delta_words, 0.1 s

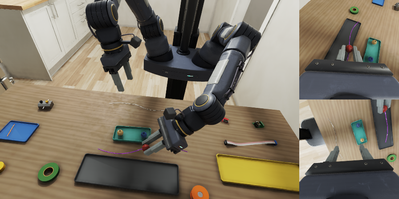R -74 359 475, 23 97 -8, -32 -1 -95, 66. L 11 467 278, -74 66 -15, -20 0 98, 23. Camera 570, 3 68 73, 100 -4 0

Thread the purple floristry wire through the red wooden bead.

R right 0 tipaway 0 L left 27 down 5 near 23 ccw 7 tipleft 1 close 23
